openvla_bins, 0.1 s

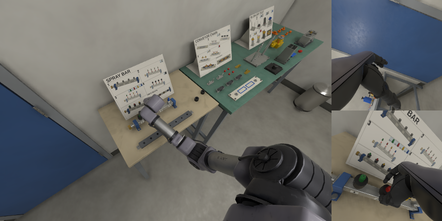R -106 0 865, 0 56 83, -40 -76 51, 21, tips 15 22 124, 23 71 126, 5 44 74, -11 40 66, -27 37 60. L -500 541 511, -66 56 50, 66 75 3, 96, tips 15 12 123, 26 -105 124, 5 -106 125, -16 -106 122, -40 -102 103. Base. Head -53 56. Camera 1655, 0 -56 -83

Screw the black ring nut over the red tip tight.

128 128 128 128 108 99 49 128 128 128 128 128 128 128 128 128 128 128 128 128 128 128 128 128 128 128 128 128 255 128 128 128 128 128 128 128 128 128 128 128 128 128 128 128 128 128 128 128 128
